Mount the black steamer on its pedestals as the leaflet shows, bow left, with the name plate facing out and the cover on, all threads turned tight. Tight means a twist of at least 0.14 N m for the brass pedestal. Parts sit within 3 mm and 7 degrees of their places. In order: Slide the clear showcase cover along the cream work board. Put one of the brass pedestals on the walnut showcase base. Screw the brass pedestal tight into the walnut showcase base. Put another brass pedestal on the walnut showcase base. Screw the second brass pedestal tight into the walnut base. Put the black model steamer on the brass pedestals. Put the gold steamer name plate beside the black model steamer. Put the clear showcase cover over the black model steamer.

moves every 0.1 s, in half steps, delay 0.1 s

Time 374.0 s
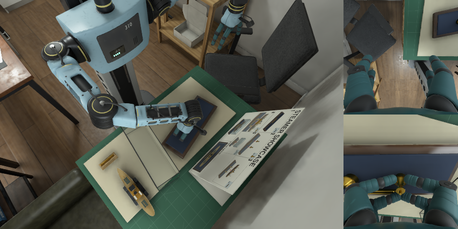C563 R512707333491599506443500418011t519486608i519513607m481505608r481495607e443636322 L559650421500600500428500431112t519566631i519434631m481434631r481566631e540618491

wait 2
Rt500508494i500487491m500488490r500511490
R494504505500496500500t500503498i500495497m500496497r500504497
R495504503500494500500t500499500i500501500m500501500r500499500
R493504502500486500500t500497500i500503500m500503500r500497500
R489500501502464501500t500494500i500506500m500505499r500495499
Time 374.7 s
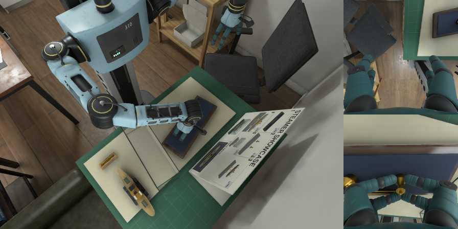C563 R512707333491599505443500418011t519486607i519513607m481506608r481494608e442636322 L559650421500600500428500431112t519566631i519434631m481434631r481566631e540618491

R484494498502436501500t500490501i500511501m500514500r500486500
R483492493500406500500t500494501i500512502m500514501r500486501e499490498
R487492488500384500500i500505501e500488500
R492496483500370500500t500500501i500500501e502490501
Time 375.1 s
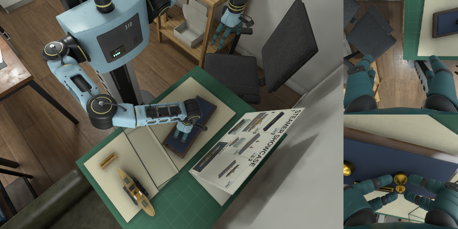C563 R511707332490599503470500405028t519478608i519522608m481516608r481484608e442636321 L559650421500600500428500431112t519566631i519434631m481434631r481566631e540618491

R499498483500364500500e504496501
R503500482500370500500e504500501
R505500483500386500500e504500501
R503502490500422500500e503496503
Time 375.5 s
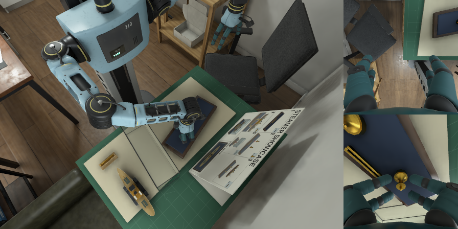C563 R511707330491599496542500409028t519478609i519522609m481522609r481478609e442634321 L559650421500600500428500431112t519566631i519434631m481434631r481566631e540618491

Re503496503
R498500499500484500500
hold
hold
